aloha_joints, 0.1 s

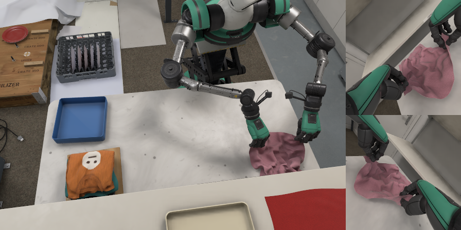R joints 90 38 -72 93 50 -66 42, 671 -100 81, 8 2 -100, 97 23 9, 0, tips 14 51 120, 25 53 125, 3 55 124, -12 52 122, -28 54 109. L joints 91 32 -69 81 56 -62 27, 703 83 80, 7 -3 -100, -93 36 -8, 0, tips 15 -53 119, 23 -55 125, 4 -55 124, -12 -52 122, -28 -54 109. Torso joints 125. Base. Camera 1049 -610 1093, -51 17 -85, 29 96 2
[1.583, 0.553, -1.212, 1.411, 0.982, -1.075, 0.478, 0.00, 0.015, -0.053, 0.119, 0.023, -0.055, 0.125, 0.004, -0.055, 0.124, -0.012, -0.052, 0.122, -0.028, -0.054, 0.109, 1.576, 0.666, -1.249, 1.623, 0.875, -1.151, 0.738, 0.00, 0.014, 0.051, 0.120, 0.025, 0.053, 0.125, 0.003, 0.055, 0.124, -0.012, 0.052, 0.122, -0.028, 0.054, 0.109, 0.125, 0.000, 0.000, 0.000]

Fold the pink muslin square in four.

[1.595, 0.577, -1.197, 1.467, 0.955, -1.098, 0.523, 0.00, 0.018, -0.068, 0.110, 0.020, -0.041, 0.118, 0.005, -0.050, 0.122, -0.012, -0.052, 0.122, -0.028, -0.054, 0.109, 1.585, 0.704, -1.226, 1.674, 0.865, -1.168, 0.761, 0.00, 0.019, 0.069, 0.109, 0.020, 0.039, 0.117, 0.004, 0.050, 0.122, -0.012, 0.051, 0.122, -0.028, 0.053, 0.109, 0.125, 0.000, 0.000, 0.000]
